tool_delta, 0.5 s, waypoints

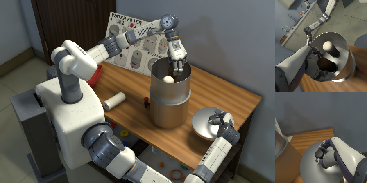R 327 1236 1100, -47 64 60, 79 0 61, 27, tips 15 26 124, 24 68 125, 6 67 125, -10 43 56, -22 41 51. L 148 1087 1290, 0 100 0, -33 1 94, 54, tips 15 -12 124, 23 -81 125, 6 -81 125, -10 -40 66, -21 -39 60. Camera 1370, -1 69 72, 100 2 0

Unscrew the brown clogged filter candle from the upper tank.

R500500499500500500485t504523493i498485495m500493497r500499500l500500500 L499501500499500490477t501491500i500506500m500505500r500499500l500500499
